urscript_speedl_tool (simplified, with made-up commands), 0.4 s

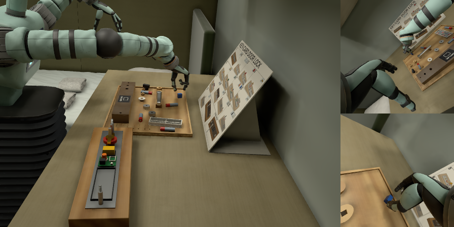R 64 457 1264, 0 100 0, 92 0 39, 17, tips 12 19 104, 13 60 105, 5 37 62. L -247 243 1331, 0 100 0, -99 0 -12, 81, tips 13 10 103, 18 -89 104, 3 -90 105. Base. Camera 1327, 2 41 91, 100 -5 0

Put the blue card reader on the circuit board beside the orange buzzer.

right: speedl(in_tool([-0.003, 0.000, 0.000, 0.00, 0.00, 0.00]), a=5)
right: rq_move(202)
right: set_thumb([0.000, 0.000, 0.000])
right: set_index([0.000, 0.000, 0.000])
right: set_middle([0.000, 0.000, 0.000])
left: speedl(in_tool([0.000, 0.000, 0.000, 0.00, 0.00, 0.00]), a=5)
left: rq_move(0)
left: set_thumb([0.000, 0.000, 0.000])
left: set_index([0.000, 0.000, 0.000])
left: set_middle([0.000, 0.000, 0.000])
set_base([0.000, 0.000, 0.000])
